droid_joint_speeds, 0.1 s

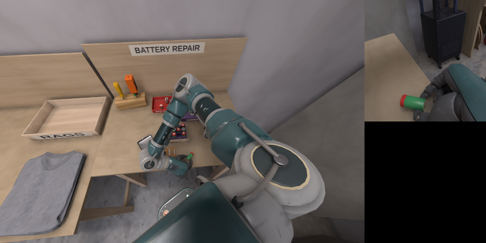R joints 74 19 -131 109 -86 95 96, 250 -175 14, 17 -65 -74, -97 -26 0, 9, tips 15 28 125, 16 62 127, 6 43 74, -10 40 66, -21 39 59. Torso joints 802. Base. Head -35 56. Camera 111 -43 651, 46 -32 -83, -57 -82 0

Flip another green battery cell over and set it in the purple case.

[0.00, 0.00, 0.00, 0.00, 0.00, 0.00, 0.00, 1.00, 0.001, 0.039, -0.017, 0.002, -0.034, -0.016, 0.002, -0.001, -0.009, 0.000, 0.000, 0.000, 0.000, 0.000, 0.000, 0.000, 0.000, 0.000, 0.00, 0.00, 0.00]
